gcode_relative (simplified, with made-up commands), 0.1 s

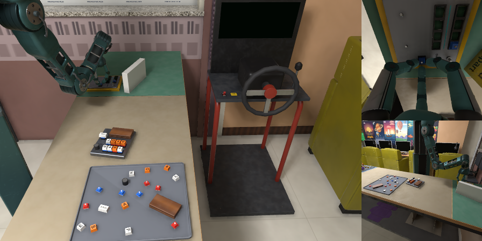R 377 284 842, 0 0 -100, 40 -92 0, 14, tips 0 -16 152, 17 10 152, -8 5 151. Base. Camera -61 -949 1495, 50 64 -58, 79 -62 1

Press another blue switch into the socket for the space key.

G91 G1 X0.0 Y-0.2 Z2.6 A0.0 B0.0 C0.0 S16.8
M100 (middle) -1.0 1.0 0.0
